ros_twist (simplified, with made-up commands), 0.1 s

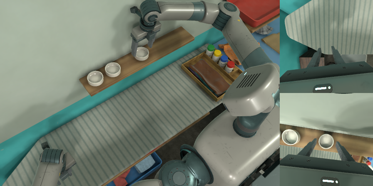R 667 -104 331, 18 -1 -98, -2 -100 0, 85. L 428 492 132, 11 1 -99, 11 -99 0, 45. Base. Camera -56 485 1312, 44 -36 -82, -61 -79 2

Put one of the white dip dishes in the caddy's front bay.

right_twist: {linear: {x: 0.001, y: 0.000, z: -0.020}, angular: {x: 0.00, y: 0.00, z: 0.00}}
right_gripper: {position: 0.085}
left_twist: {linear: {x: 0.000, y: 0.000, z: 0.000}, angular: {x: 0.00, y: 0.00, z: 0.00}}
left_gripper: {position: 0.045}
cmd_vel: {linear: {x: 0.000, y: 0.000}, angular: {z: 0.00}}
